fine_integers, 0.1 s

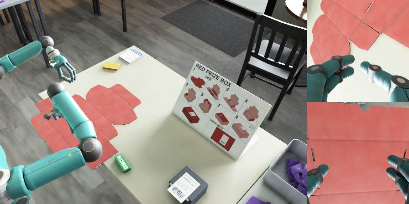R 455 -14 872, 0 10 -100, -8 99 10, 99, tips 0 -59 145, 12 58 147, -12 57 147. L 643 240 876, 6 -68 -73, -51 61 -61, 9, tips 0 13 144, 12 -14 145, -12 -14 145. Base. Camera 164 -921 1913, 48 50 -72, 73 -68 2
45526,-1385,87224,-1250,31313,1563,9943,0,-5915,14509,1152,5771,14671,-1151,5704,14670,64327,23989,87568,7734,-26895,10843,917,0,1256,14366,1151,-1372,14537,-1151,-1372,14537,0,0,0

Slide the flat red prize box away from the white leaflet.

41328,296,86064,-355,31343,591,9958,0,-5917,14502,1151,5740,14665,-1152,5740,14665,66062,24861,87347,10992,-24544,12119,97,0,471,14091,1151,-711,14350,-1151,-710,14350,-4,3,0
